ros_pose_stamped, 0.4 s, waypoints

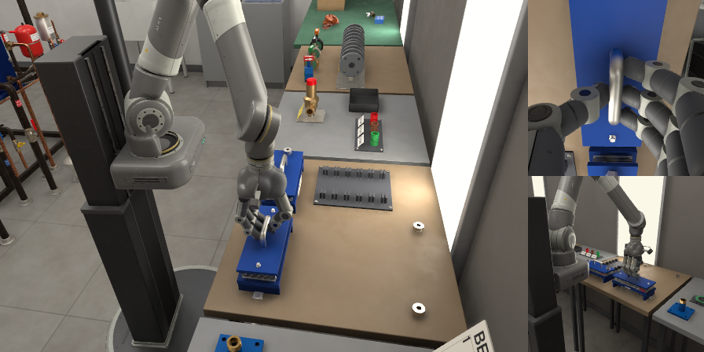R 377 -207 965, 0 -1 -100, -99 11 0, 7, tips 0 -17 175, 30 14 178, 0 14 177, -30 14 177. Base. Camera 483 -961 1647, -11 81 -58, 99 9 -5
pose: {position: {x: 0.3771, y: -0.2070, z: 0.9650}, orientation: {x: 0.665, y: -0.747, z: 0.003, w: 0.001}}
gripper: {position: 0.0068}
thumb: {thumb_x: 0.0000, thumb_y: -0.0166, thumb_z: 0.1752}
index: {index_x: 0.0303, index_y: 0.0138, index_z: 0.1781}
middle: {middle_x: 0.0000, middle_y: 0.0136, middle_z: 0.1773}
ring: {ring_x: -0.0303, ring_y: 0.0141, ring_z: 0.1770}
base: {forward: 0.0000, left: 0.0000, turn_left: 0.000}

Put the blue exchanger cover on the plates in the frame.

pose: {position: {x: 0.3780, y: -0.2048, z: 0.9658}, orientation: {x: 0.671, y: -0.742, z: 0.002, w: 0.001}}
gripper: {position: 0.0000}
thumb: {thumb_x: 0.0000, thumb_y: 0.0093, thumb_z: 0.1622}
index: {index_x: 0.0303, index_y: -0.0012, index_z: 0.1722}
middle: {middle_x: 0.0000, middle_y: 0.0000, middle_z: 0.1716}
ring: {ring_x: -0.0303, ring_y: 0.0001, ring_z: 0.1719}
base: {forward: 0.0001, left: 0.0000, turn_left: 0.000}
